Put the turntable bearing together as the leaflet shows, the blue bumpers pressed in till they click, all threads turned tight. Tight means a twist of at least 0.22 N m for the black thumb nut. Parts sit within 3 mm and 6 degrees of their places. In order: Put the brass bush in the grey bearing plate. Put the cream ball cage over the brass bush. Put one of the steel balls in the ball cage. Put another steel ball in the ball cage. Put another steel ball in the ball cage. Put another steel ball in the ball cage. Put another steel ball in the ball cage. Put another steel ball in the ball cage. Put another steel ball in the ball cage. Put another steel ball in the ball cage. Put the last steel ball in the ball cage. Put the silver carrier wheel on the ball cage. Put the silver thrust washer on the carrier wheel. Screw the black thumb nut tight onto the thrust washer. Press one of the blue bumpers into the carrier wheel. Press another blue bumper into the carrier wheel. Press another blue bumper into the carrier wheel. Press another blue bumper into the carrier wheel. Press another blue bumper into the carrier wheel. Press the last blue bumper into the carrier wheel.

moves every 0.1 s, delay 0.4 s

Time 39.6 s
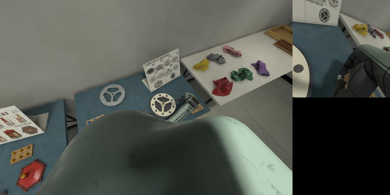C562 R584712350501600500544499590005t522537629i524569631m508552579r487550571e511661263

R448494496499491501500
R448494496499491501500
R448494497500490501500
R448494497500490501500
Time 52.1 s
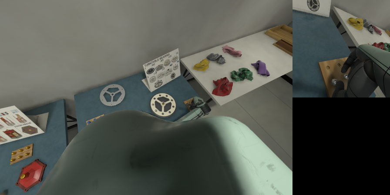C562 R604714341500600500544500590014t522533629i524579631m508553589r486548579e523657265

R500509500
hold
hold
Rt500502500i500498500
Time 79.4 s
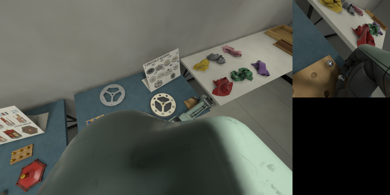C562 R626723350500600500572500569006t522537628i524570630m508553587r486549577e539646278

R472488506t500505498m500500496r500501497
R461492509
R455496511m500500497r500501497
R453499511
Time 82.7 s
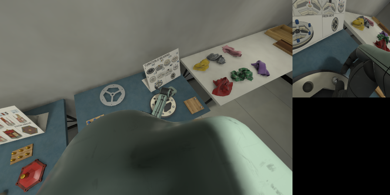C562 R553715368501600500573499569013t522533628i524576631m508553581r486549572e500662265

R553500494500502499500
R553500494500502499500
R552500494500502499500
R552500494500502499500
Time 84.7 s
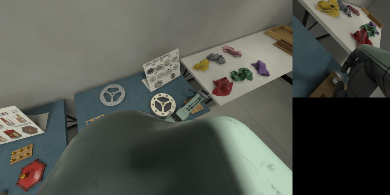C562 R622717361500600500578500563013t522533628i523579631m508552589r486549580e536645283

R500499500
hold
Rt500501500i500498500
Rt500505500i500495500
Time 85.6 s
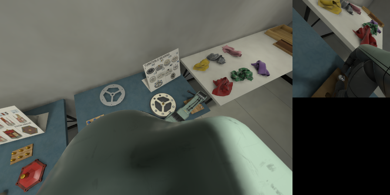C562 R621723361500600501578499563011t522535628i523577631m508552589r486549580e538644284

Rt500503499i500499498m500500499r500500498
Rt501506498i501497497m500500496r500500496
Ri501496498
R500499500t501505499i501495499m500500496r500500496
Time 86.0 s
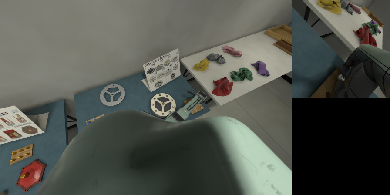C562 R622723361500600501578499563009t522534629i524571631m508552589r486549580e538644284

R500493500m500500496r500500497
R497487500t500505498m500500496r500500497
R485485502t500506498i500494498m500500496r500501497
R470487503500499500500m500500496r500501497
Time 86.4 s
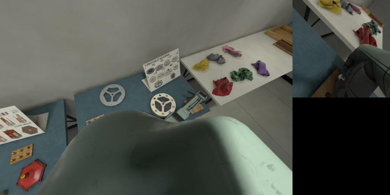C562 R622723361500600500578499563006t522537628i525571629m508552586r486549576e538644284

R459491504500497500500
R453495505t501506498i501494497m500501497r500501497
R451497505500497501500
R451497505500497501500
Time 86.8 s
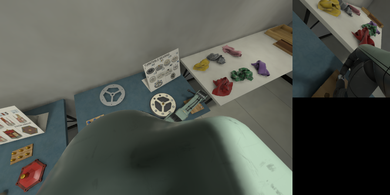C562 R618719362500600501578499563005t522538628i524570630m508552581r486549573e534646283

R450497505499497501500m500501499r500501498
R450497505499497501500
R450497505500497501500
R450497506500497501500
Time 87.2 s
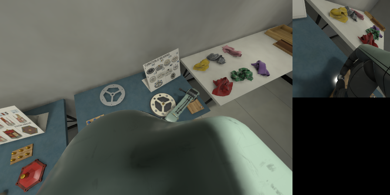C562 R599715364501600501575499566005t522538628i524570631m508553577r486550569e521654276

R450497506500497500500
R450497505500497501500
R451497505500497501500
R451497505500497501500
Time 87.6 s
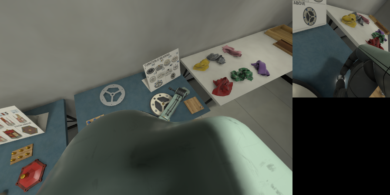C562 R577714366501600501572499569006t522538628i524570631m508554576r486551567e509659270

R451497505500497501500
R453499505499497501500
R465509504
R480518503500499501500
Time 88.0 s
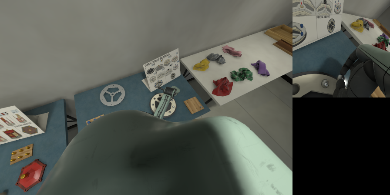C562 R555712368501600501569499572006t522538628i524570631m508554576r486551567e501662265

R491518501
R498512500
R500506500
hold
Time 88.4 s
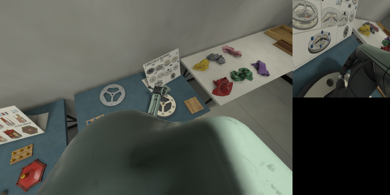C562 R535713370501600500567499575006t522538628i524570631m508554576r486551567e496663261

R500500500
hold
Rt500505499i501495498
R500501500t500502499i500498499
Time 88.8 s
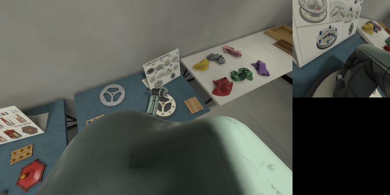C562 R533719370500600500566500575006t522538628i524570631m508554576r486551567e495663261

Rt500499500i500501500
hold
R500498500t500499500i500501500
R500492500t500496500i499506500m500499506r500498505
R503487499t500495501i499508500m500500507r500499506
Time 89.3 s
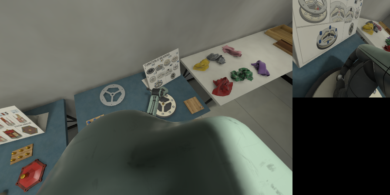C562 R533719370500600500566500575006t522537629i524570631m508554576r486551567e495663261

R515486495t500497500m500500507r500499506
R530489490m500500507r500499507
R540495487500501500500t500501500r500499506
R547499485m500499504r500499505
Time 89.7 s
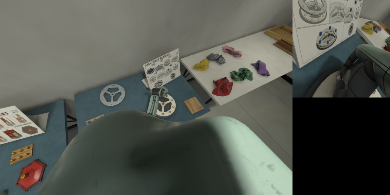C562 R533718370500600500566500575009t522536629i524572631m508554577r486551568e495663261

R549500485500501499500m500499502
R549501485500502499500
R548501484
R548500484
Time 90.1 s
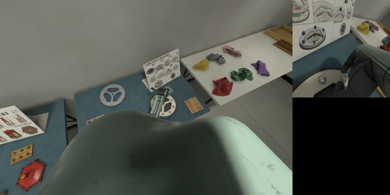C562 R545713367500600501567500575015t522533629i523579631m508553587r486549577e497663261

R549500485500502499500
R549501484
R548500484
R548500485500502500500
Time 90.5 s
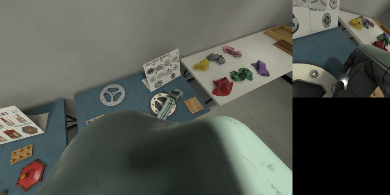C562 R567714360500600501568500573014t522533629i523579631m508552589r486548579e503662262

R548500485
R548500484500502499500
R549500484
R548500485500501499500
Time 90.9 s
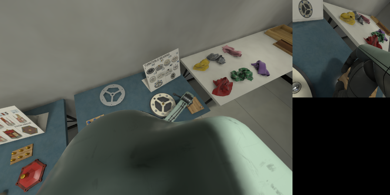C562 R589714353500600501569500572014t522533629i523579631m508552589r486548579e511660265

R545500486
R540500487500502499500
R530500490
R520500493
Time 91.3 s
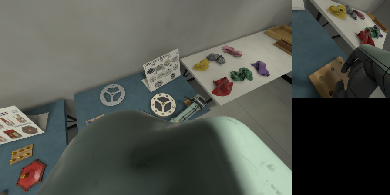C562 R610714346499600501571500571014t522533629i523579631m508552589r486548579e524656269

R511499496
hold
hold
hold
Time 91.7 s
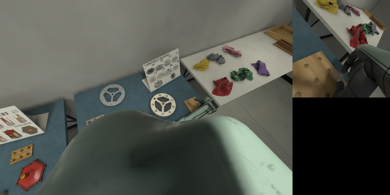C562 R628714340500600501572500569014t522533629i523579631m508552589r486548579e536650272

hold
hold
R499511500
R499520500
